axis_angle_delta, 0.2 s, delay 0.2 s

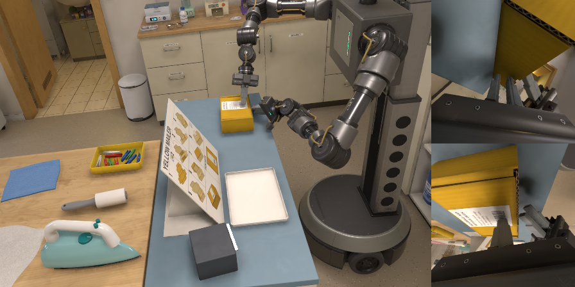R 539 -30 79, 18 53 -83, -98 -2 -22, 0. L 488 -15 41, 64 -69 -33, 47 1 88, 14. Base. Camera 600 1461 882, 5 -83 -56, -99 2 -11

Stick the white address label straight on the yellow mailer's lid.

right position: 0.0 -1.4 3.4; rotation: -0.27 0.78 0.57 0.7; gripper: 4.0
left position: -2.4 1.6 2.6; rotation: -0.09 0.82 0.56 0.9; gripper: 5.4
base: 0.0 0.0 0.0
